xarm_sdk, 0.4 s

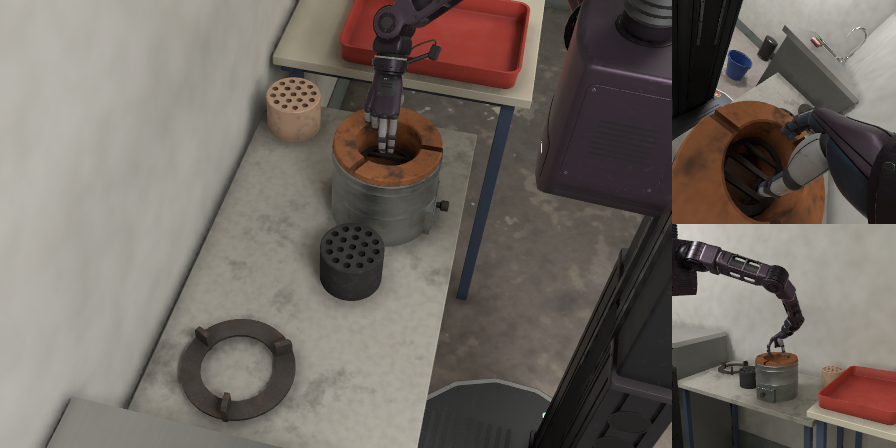R 376 -300 210, -5 1 -100, -8 100 1, 68, tips 13 0 105, 20 80 105, 6 80 105, -8 34 52, -18 33 47. Base. Camera 180 801 1243, 17 -63 -76, -96 -28 2
arm.set_servo_cartesian([375.6, -299.7, 209.7, 179.5, -2.6, -175.4])
arm.set_gripper_position(717)
arm.move_thumb(12.7, -0.5, 105.1)
arm.move_index(20.2, 80.1, 105.4)
arm.move_middle(5.8, 80.1, 105.4)
arm.move_ring(-8.1, 33.6, 51.5)
arm.move_little(-18.0, 33.4, 46.8)
base.move(0.0, 0.0, 0.0)

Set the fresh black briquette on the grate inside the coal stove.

arm.set_servo_cartesian([375.4, -298.9, 214.0, 179.2, -2.7, -175.4])
arm.set_gripper_position(724)
arm.move_thumb(12.7, -1.5, 104.1)
arm.move_index(20.1, 80.3, 105.3)
arm.move_middle(5.8, 80.3, 105.4)
arm.move_ring(-8.1, 33.5, 55.0)
arm.move_little(-18.3, 34.0, 48.4)
base.move(0.1, 0.0, 0.0)
